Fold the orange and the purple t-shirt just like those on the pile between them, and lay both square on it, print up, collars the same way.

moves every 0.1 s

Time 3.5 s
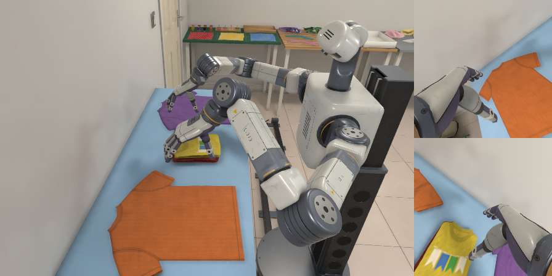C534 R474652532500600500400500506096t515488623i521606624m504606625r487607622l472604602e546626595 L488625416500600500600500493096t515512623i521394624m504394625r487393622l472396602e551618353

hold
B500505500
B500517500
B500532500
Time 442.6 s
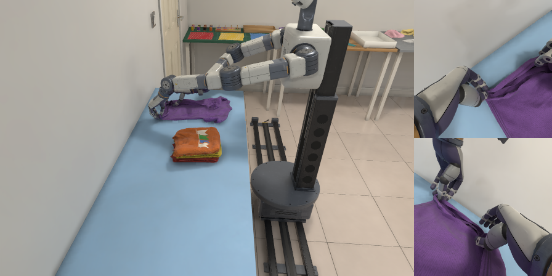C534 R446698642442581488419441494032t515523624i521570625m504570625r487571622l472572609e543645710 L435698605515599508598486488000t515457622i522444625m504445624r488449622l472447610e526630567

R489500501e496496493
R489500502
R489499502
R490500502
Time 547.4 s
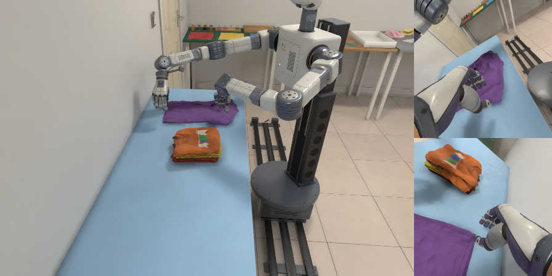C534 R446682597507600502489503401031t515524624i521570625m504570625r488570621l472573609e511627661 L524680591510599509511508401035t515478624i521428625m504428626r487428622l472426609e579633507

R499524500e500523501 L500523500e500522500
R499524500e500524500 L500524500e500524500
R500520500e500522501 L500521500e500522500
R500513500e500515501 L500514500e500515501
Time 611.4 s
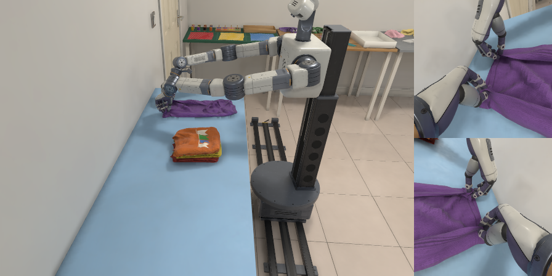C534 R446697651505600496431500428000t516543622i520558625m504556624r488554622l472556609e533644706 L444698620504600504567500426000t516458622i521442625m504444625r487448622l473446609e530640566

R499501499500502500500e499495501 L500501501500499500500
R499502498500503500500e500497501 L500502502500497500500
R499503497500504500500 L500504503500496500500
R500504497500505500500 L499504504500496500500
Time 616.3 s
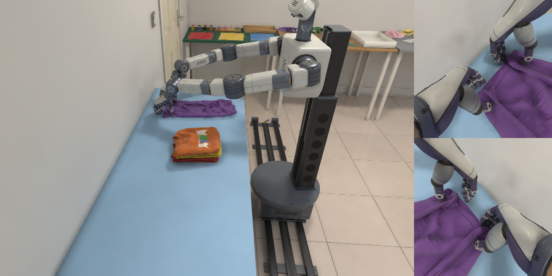C534 R443701650510599486406504465047t515517624i521577625m504579625r487575622l472577610e532643706 L441701621510599513589496455047t515483624i521422625m504421625r487424622l472423609e530640568

R502502501t501517497i500492499m500494499r500497500l500497500 L503503499499500499500t501483497i499509499m500506499r500503500l500503500
R502502501t500512498i500493499r500497500l500497500 L503503498t501488498m500507500r500504500l500504500
R503501501501500499500t500511498i500493499m500494500r500496500l500496500 L503503498t501489497i500508498m500508499r500505500l500505500
R503501501t500505499m500495500r500495500l500495500 L503502498499500499500t500492498i500507499m500507500r500505500l500505500
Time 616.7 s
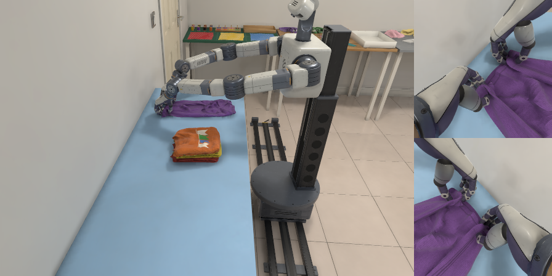C534 R445702650510599487406505465023t516533622i521568624m504573624r487572622l472573610e532642707 L442701621511599512589496455022t516467622i520432624m504428624r487429622l472427609e530640566

R502501501t500505499i500495500m500495500r500495500l500495500 L503502498r500504500l500504500
R502501501500500499500t500499501i500498500r500495500l500496500 L503502498t500495500i500504500m500504500r500505500l500504500
R503501501t500496502i500500501r500496500l500496500 L503502498499500498500t500498500m500503500r500504500l500504500
R502501501501500499500t500498501i500500501m500498500r500496500 L503502498t500497500i500503500m500504500r500504500l500504500
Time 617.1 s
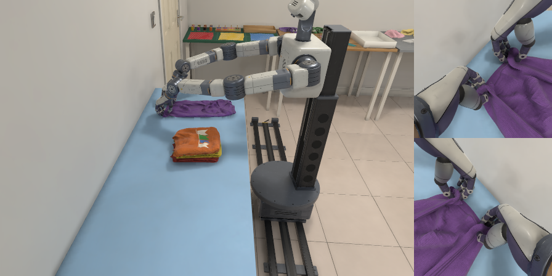C534 R445702650511599487406506465017t516535622i521564624m504569624r488566622l472568610e533642708 L443701620511599511589495455010t516461621i521438624m504433624r487434622l472432609e530640565

R502501501l500497500 Lt500499500r500504500l501504500
R502501501501500499500t500502500i500498500m500498501r500498500 L502502499t500497500i500503500m500503500
R502501501t500501500m500498500r500498500l500498500 L502501498499500499500m500503500r500503500l500503500
R502501501500500498500t500502500i500498499m500498500 L503501498499500498500t500496499i500504499m500503500
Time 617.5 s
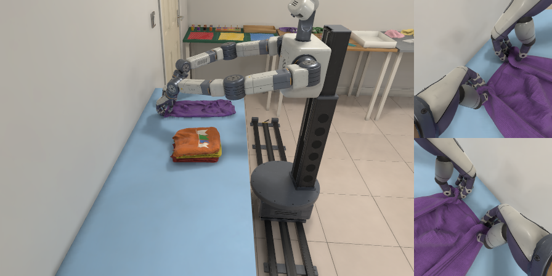C534 R447702651512599489407507465016t516534622i521563625m504567625r488563622l472565610e533642708 L444702620513599510589493455004t516458621i521441624m504437624r487439621l473437609e530639564

R502501501501500498500t500504499i500497499m500497499r500498500l500498500 Lt500496499m500503500r500503500l500503500
R502501500i500497499m500497500 L502501499499500498500t500495498i500504499m500503500
R502501500501500499500t500505499i500497500 L502501499t500495498i500504499r500502500l500502500
R502500501501500498500i500497500m500498500r500499500l500499500 L502501499499500498500t500494498i500505499m500502500r500502500
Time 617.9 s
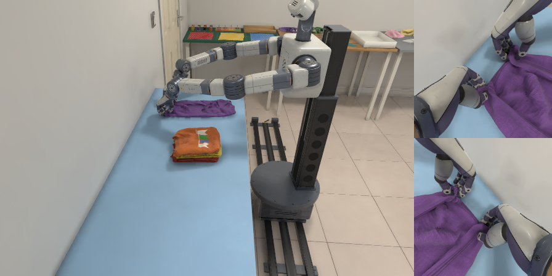C534 R448702651514599490407509465009t516538622i521560624m504564624r488561622l472563610e533642708 L445702619515598509589491455001t516457621i521441624m504440624r487442621l472440609e530639564

R502501501501500498500t500505499i500497500m500497500 L502501499499500498500m500502500l500501500
Rt500505499i500496499m500497500r500498500l500498500 L501501499i500506499l500501500
Rt500505499m500497500r500497500l500498500 L500501499499500499500t500493498m500502500r500501500l500502500
R500499500t500506498i500495499m500497500l500497500 L500499500i499507498r500501500
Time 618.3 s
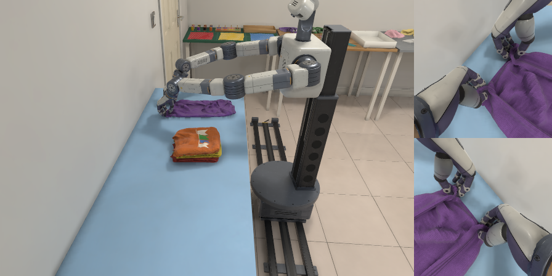C534 R448702651515598491407511465003t516541621i521558624m504561624r488559622l472561610e533641708 L446702619516598508589489455000t516457621i521442625m504442624r488443621l472441609e530639565

R500495500500500499500t500507497m500497499r500498500 L500496500m500502500r500502500l500502500
R500490500t500507497i499494498m500496499r500498500l501498500 L500491500t501492497i499508497
R501485499t500503499i500497499m500498499 L501485500t500497500i500505499m500501500e500488493
R502483500t500498501i500499500m500500501 L503483500t500501501i500503499m500499500r500501500l500501500
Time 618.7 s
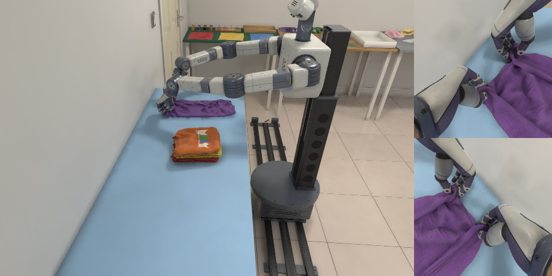C534 R448698651516598491407512465002t516542621i521558624m504559624r488556622l473558610e532640709 L446698619517598507589488455000t516457622i521441625m504443624r488445621l472443609e530636564

R503484500r500499500l500499500 L503483500i500504499m499500500
R502488500t500499501 L502488500500500500500t500499500i500504499m500501500r500502500l500502500
Rt500501500m500499499r500499500
Ri500498500m500498499l500499500
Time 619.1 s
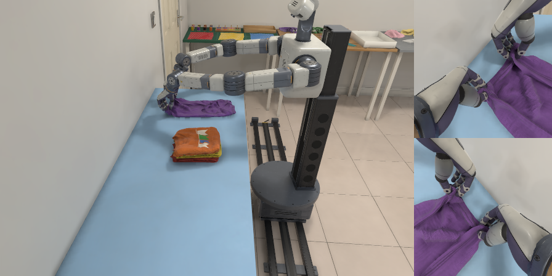C534 R449693651516598491407512465003t516540622i521557624m504559625r488555622l473557610e533637710 L447693619517598507589488455001t515458623i521442625m504443624r488447621l472445609e530633561

Rr500499500 Li500504499
R500500500 Lm500501500
Rt500502500
Rr500499500l500499500
R500499500m500499500 L500499500t501497499r500501500l500501500
R500497500i500498499 L501497500
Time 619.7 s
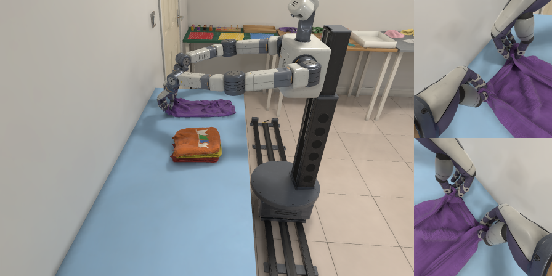C534 R449693651516598491407512465002t516540623i521556625m504558625r488554622l472556610e533637710 L447693619517598507589488455000t515459623i521443625m504444624r488448621l472446609e530633561

R501493500t500503499m500498500r500499500 L501493500
R502489500500500499500l500499500 L502489500500500499500
R504486500 L504486500t500497499
R506483500500500498500e500489504 L506482500500500498500
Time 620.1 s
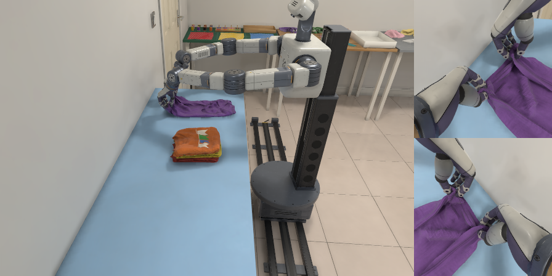C534 R450689651517598491407513465001t516541623i521556625m504557625r488553622l472555610e533636711 L448689619518598507589487455000t515458623i521443625m504444624r488448621l472446609e530631560

R507479500e500484506 L508479499
R509476500e502485509 L511476499
R513475500 L513476499
R515475499 L515475500500499500500
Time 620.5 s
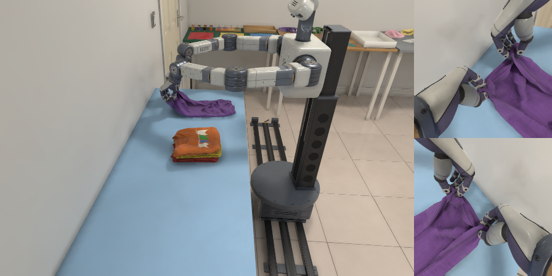C534 R455679651518598491407514465001t516541623i521556625m504557625r488553622l472555610e533630715 L453679618519598507589486456000t515458623i521443625m504444624r488448621l472446609e530625554

R516476500500499500500 L518476500
R518478500 L520478500500499500500
R519480500500499500500 L520480500t500496499i500505499m500501500e506484482
R518484499500499500500 L518483500501499500500t500497499i500504499e506486484
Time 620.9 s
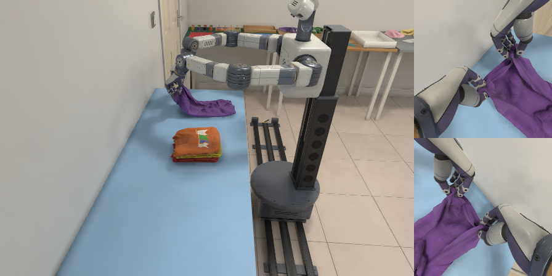C534 R462670651518598491408513464001t516541623i521556625m504557625r488553622l472555610e536626721 L461670618518598508589487457000t515459623i521443625m504444625r488448621l472446609e533619547

R515488500500499501500 L516487500501499501500e506489485
R511491500 L512492500i499504499e505492489
R507494500499499500500 L509495500
R504497500 L504497500t501496499
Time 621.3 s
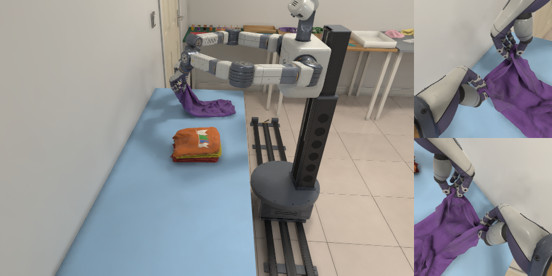C534 R466667651517598490408512463001t516541623i521556625m504557625r488553622l472555610e538624724 L466667618517598508590488457000t515459623i521443626m504445625r488448621l472446609e534615542

Lm500501500r500501500
hold
Ll500501500
Li500505499
hold
Li500505498
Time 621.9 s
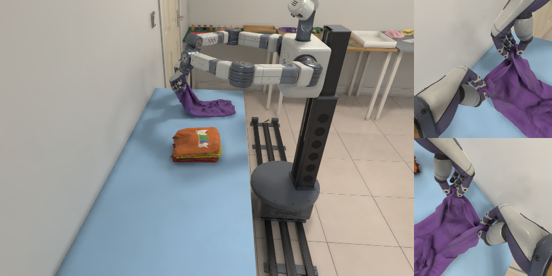C534 R466666651517598490408512463001t516541623i521556625m504557625r488553622l472555610e538624724 L465667618517598508590488457000t515459623i521443626m504445625r488449621l472447609e535615542

Lt501495499m500501500r500501500
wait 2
Ll501501500
Lt500495498i499506498m500502499
hold
R503499500500500501500 L503498500
R508496501 L509495499500499501500
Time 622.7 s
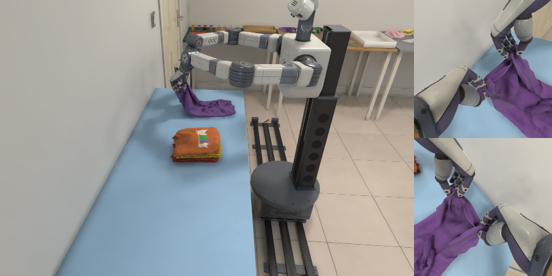C534 R467666651517598490408512463001t516541623i521557625m504557625r488553622l472555610e538624725 L466666618517598508590488457000t515459623i521443626m504446625r488450621l473448609e535615542

R516492502499499502500 L517492498501499502500
R523490502499499503500 L524491497502499503500
R528491503498498505500 L530492497502499504500
R532495503498498505500 L534494497502498505500
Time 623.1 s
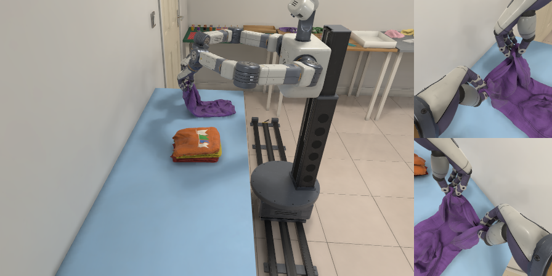C534 R475663652512599489408507461001t516541623i521557625m504557625r488553622l472555610e543624732 L475663617513599511591493459000t515459623i521443626m504446625r488450621l473448609e538612533

R534498504497498506500e520500526 L537498497503498506500e516492474
R536501504497498507500e522501527 L538500497503498507500
R536503503497498507500e522503525 L538503497503498507500
R535505502497498506500 L538505498503498507500
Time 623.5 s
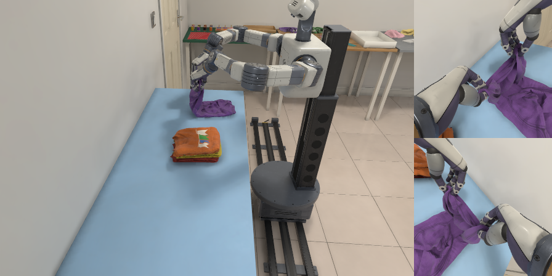C534 R491663653502599485409495459001t516541623i521557625m504557625r488553622l472555610e551624742 L492664616501599515592505462000t515458623i521443626m504446625r488450621l473448609e545610523

R533510502497498506500 L537510499503498506500
R532514502497498506500 L535514499503498506500
R531518502497498505500 L534518500502499505500
R529518501497498504500 L531519501502499505500
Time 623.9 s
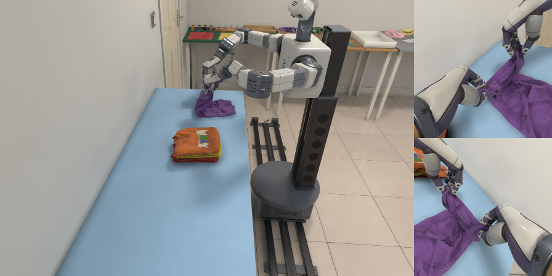C534 R504669654494598481411486457001t516541623i521557625m504557625r488553622l472555610e560629750 L506669616492598519592515464000t515458623i521443626m504446625r488450621l473448609e549615516

R525518500498498503500 L526518501502499504500
R520517500498498503500 L521517501501499503500e501512497
R514514500e509506505 L515514500500499501500e500509500
R510511500e505503503 L512511501500499501500e498507502
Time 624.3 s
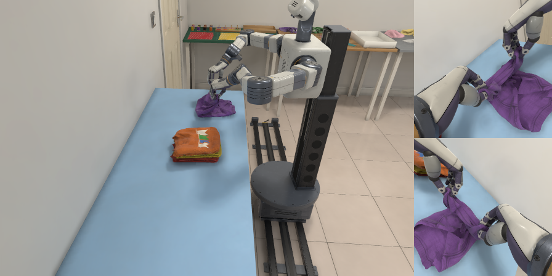C534 R511675653491597478413482455001t516541623i521557625m504557625r488553622l472555610e565633754 L513676616488597520592519466000t515458623i521443626m504446625r488450621l473448609e550621515

R506506500e503502502 L506507501
R502504500500500501500e501501500 L503504501
R500501500 L500501500
hold
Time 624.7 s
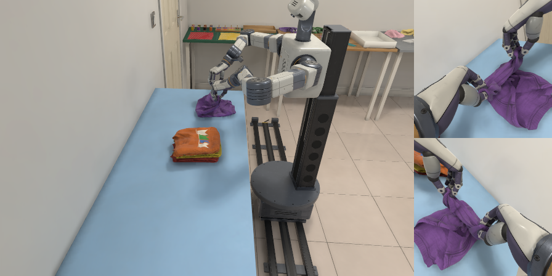C534 R512677653490597478413481455001t516541623i521557625m504557625r488553622l472555610e566633754 L515677616487597520592519467000t515458623i521443626m504446625r488450621l473448609e549622515

hold
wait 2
R503503500 L503503500
R506507500 L506506500
R510511500 L510511500
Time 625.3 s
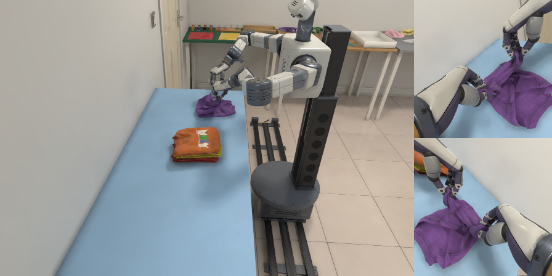C534 R513677653490597478413481455001t516541623i521557625m504557625r488553622l472555610e567634754 L515678616487597520592519467000t515458623i521443626m504446625r488450621l473448609e549623515

R512513500499500501500 L512513501501501501500
R514515500 L514516501
R515516500499501501500 L514516501501500501500
R514517500500501501500 L514517502500500502500
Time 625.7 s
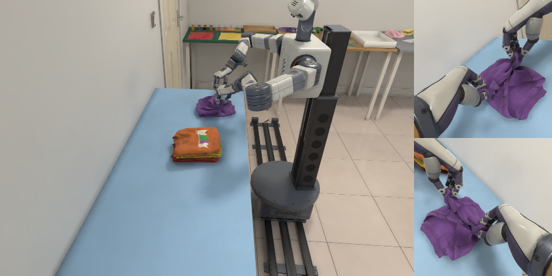C534 R519684653489597477413479456001t516541623i521557625m504557625r488553622l472555610e569637755 L521684616486597521592521466000t515458623i521443626m504446625r488450621l473448609e550629515

R514517500500501501500 L513517502e498513503
R512516501 L512517502500501501500e499511501
R511515501499500501500 L509514501
R509513500 L508513500
